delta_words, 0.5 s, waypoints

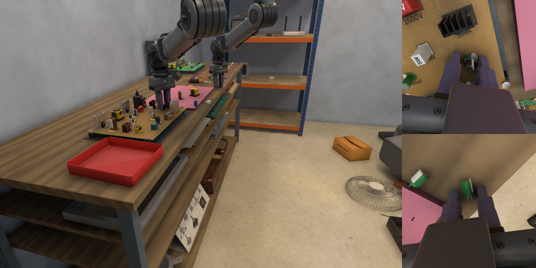R 89 353 1385, 0 100 0, 86 0 51, 25. L -161 326 973, 0 100 0, 73 0 68, 25. Base. Camera 1127, -1 43 90, 100 3 0

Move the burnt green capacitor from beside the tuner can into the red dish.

R right 0 tipaway 0 close 25 L left 1 close 25 B500500500
